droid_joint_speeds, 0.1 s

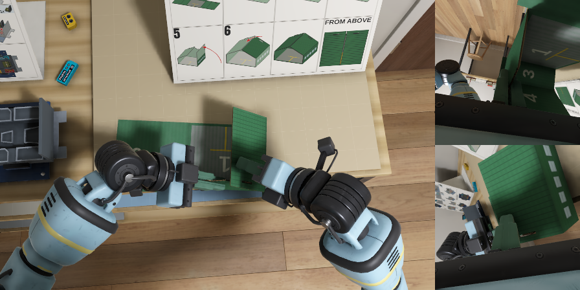R joints 52 40 -1 120 -112 83 -113, 535 -269 129, 56 54 -63, -32 -57 -76, 0. L joints 96 -8 -62 57 -85 68 -56, 521 -215 76, -23 -76 -60, 96 -28 -2, 2. Torso joints 360. Base. Camera 380 -163 991, 23 -8 -97, -24 -97 2

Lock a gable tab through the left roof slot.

[-0.03, -0.05, -0.07, 0.00, -0.09, -0.06, 0.00, 1.00, 0.00, 0.00, 0.00, 0.00, 0.00, 0.00, 0.00, 1.00, 0.000, 0.000, 0.000, 0.00]
